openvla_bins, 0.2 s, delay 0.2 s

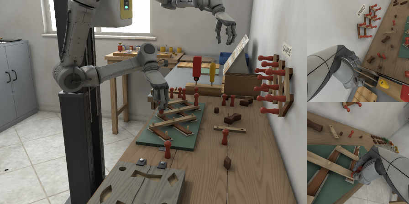R 31 17 1127, 2 97 24, 37 22 -90, 3, tips 17 42 133, 26 60 135, 5 62 135, -11 46 60. L 358 -309 1407, 0 95 33, -60 -26 76, 46, tips 13 -20 134, 26 -82 135, 6 -81 135, -11 -43 71. Camera 1275, 0 -95 -33

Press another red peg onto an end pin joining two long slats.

128 128 128 128 128 128 0 128 129 128 128 127 128 128 127 128 128 128 128 128 128 128 128 128 128 112 128 128 128 128 128 128 128 128 128 128 128 128
